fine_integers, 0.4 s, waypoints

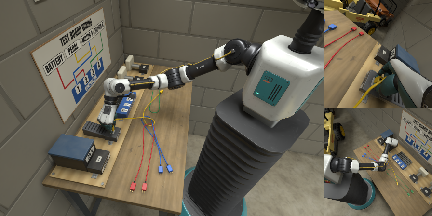R 483 -463 68, -2 -1 -100, 78 62 -2, 5, tips 14 33 124, 16 60 125, 6 45 62, -10 43 56, -22 42 51. Base. Camera 700 128 782, -50 -54 -68, -77 64 6
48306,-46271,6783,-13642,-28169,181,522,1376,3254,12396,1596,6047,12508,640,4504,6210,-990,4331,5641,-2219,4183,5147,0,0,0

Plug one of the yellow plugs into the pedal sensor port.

48302,-46258,6341,-13641,-28177,186,0,2010,7175,10402,2348,2268,10322,638,4527,6299,-997,4348,5627,-2146,4154,5080,-5,-4,-4
